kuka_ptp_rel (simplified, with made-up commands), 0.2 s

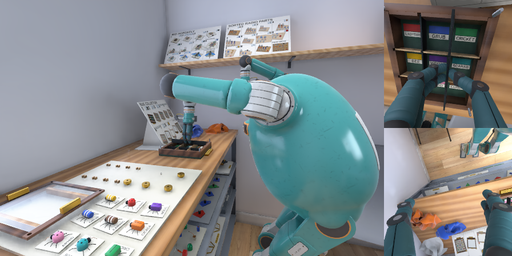R joints 139 116 -79 129 125 -110 -42, 291 -358 245, 0 0 -100, 0 100 0, 126, tips 0 -75 146, 12 74 147, -12 74 147. L joints 122 32 -87 84 -80 86 0, 497 -21 55, 2 10 -99, 23 -97 -9, 0, tips 0 8 145, 12 -8 147, -12 -9 146. Torso joints 413. Base. Camera -43 822 299, 51 -84 -17, -86 -52 -3

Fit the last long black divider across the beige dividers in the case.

L: PTP_REL {A1 -0.29, A2 -0.16, A3 -0.15, A4 -0.14, A5 -0.25, A6 -0.24, A7 -0.04}
